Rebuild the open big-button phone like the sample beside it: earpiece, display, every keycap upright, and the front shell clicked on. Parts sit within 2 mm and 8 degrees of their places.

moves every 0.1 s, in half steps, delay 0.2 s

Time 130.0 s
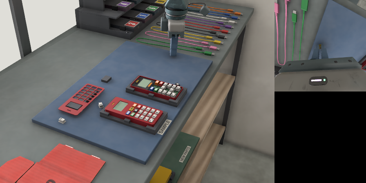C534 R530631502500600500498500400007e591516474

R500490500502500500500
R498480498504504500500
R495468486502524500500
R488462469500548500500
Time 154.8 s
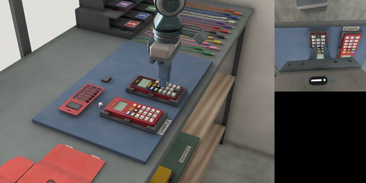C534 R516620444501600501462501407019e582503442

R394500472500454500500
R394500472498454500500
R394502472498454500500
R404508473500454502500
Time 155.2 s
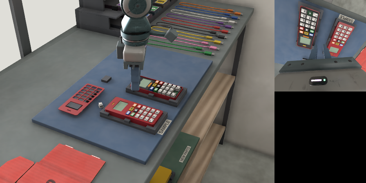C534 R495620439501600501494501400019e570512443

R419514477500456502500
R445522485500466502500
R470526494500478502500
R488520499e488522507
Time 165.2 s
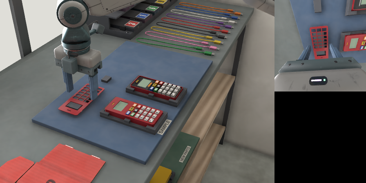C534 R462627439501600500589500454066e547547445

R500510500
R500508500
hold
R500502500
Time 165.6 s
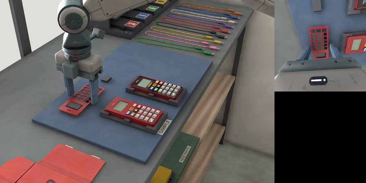C534 R462630439501600500589499454066e546548445

R500500500500500500491
hold
hold
hold
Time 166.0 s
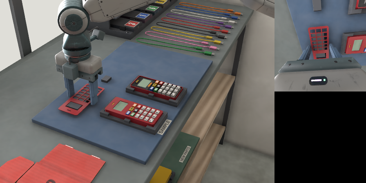C534 R462630439501600500589500454059e546549445

R500490500500500500497
R504480502500502500500
R514468503498518500500
R530462506498538500500e527452518
R563460512500562500500e550420527
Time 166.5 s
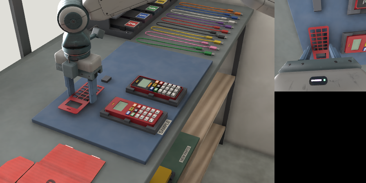C534 R462629439501600501589500454059e547548445

R593466517500580500500
R613478522500590500500
R620492523500592498500
R620500523500592498500
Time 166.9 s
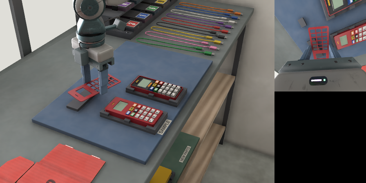C534 R474621441500600500564500423059e556532450

R618502523500592498500
R607506522500592498500
R591512517500586498500
R561518513500566500500
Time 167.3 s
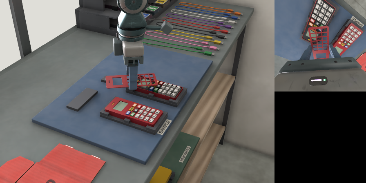C534 R498620446500600500503500400059e572513448

R534520506500542500500
R512518503498520498500
R502512500
R500506500500500500500
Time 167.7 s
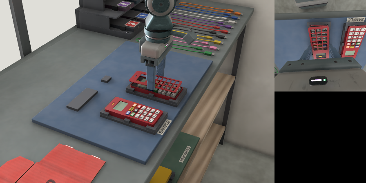C534 R512623449500600500456500410059e578507445

hold
hold
hold
hold
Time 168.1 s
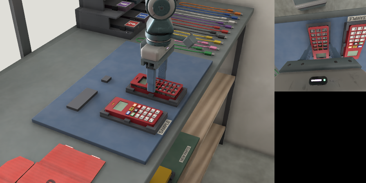C534 R512625449500600500454500411059e578507445

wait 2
R500502500
R500504500
R500504500
R500504500
hold
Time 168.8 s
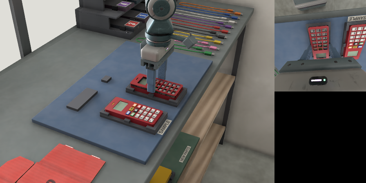C534 R512626449500600500454500411059e577507445

R502504500
hold
hold
hold
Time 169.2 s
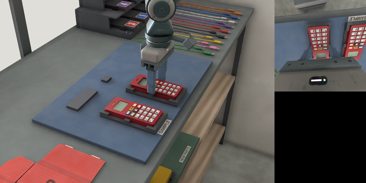C534 R512626449500600500454500411059e577508445

R500500500500500500507
hold
hold
hold
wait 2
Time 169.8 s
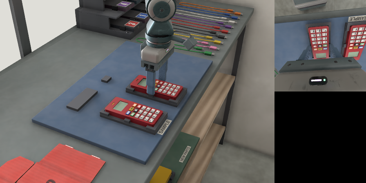C534 R512626449500600500454500411066e577508445

R500496500
R500490500
R500488500500500500487
hold
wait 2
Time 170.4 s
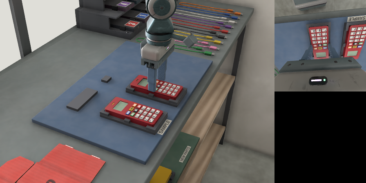C534 R512625449500600500454500411053e578507445

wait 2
R500502500
R500506500
R500510500
R500514500
R500516500
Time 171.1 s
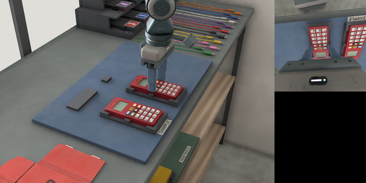C534 R512625448500600500454500411053e578507445

R500520502
R500526502
R500530502
R500532502
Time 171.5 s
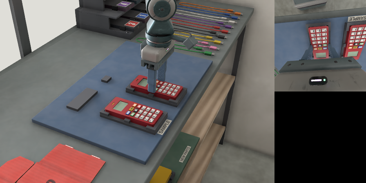C534 R512626448500600500454500411053e577507445

R500532500
R500532500
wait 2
R500512500e499506510
R500492500498500498540
R500476500500500500540
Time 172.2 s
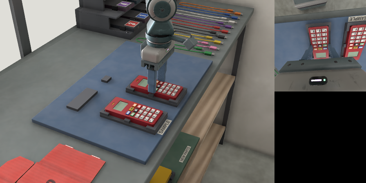C534 R512626448500600501454500411053e577508445

R504462500500500502540
R510440497500500500518
R516422497
R526410493500500500500
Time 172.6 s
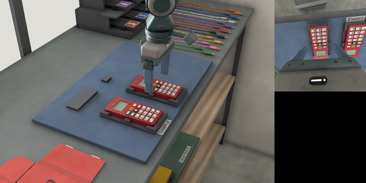C534 R512622448500600500454500411093e579506445

R535412490
R541420490
R543430490
R534450492
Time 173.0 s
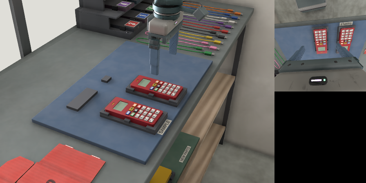C534 R517605447500600500454500411110e591498440

R520472495
R508490498
hold
hold
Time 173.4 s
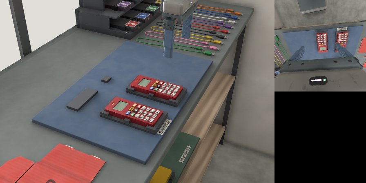C534 R524594445500600500454500411110e600492434

hold
hold
hold
hold
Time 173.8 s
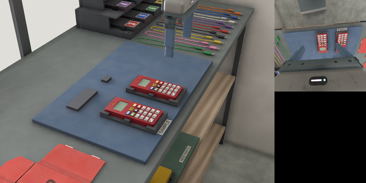C534 R524593445500600500454500411110e601492434

hold
hold
hold
hold
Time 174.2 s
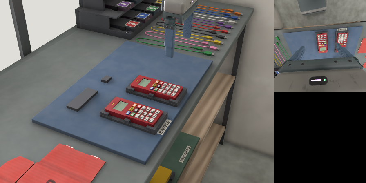C534 R524594445500600500454500411110e601492434

done
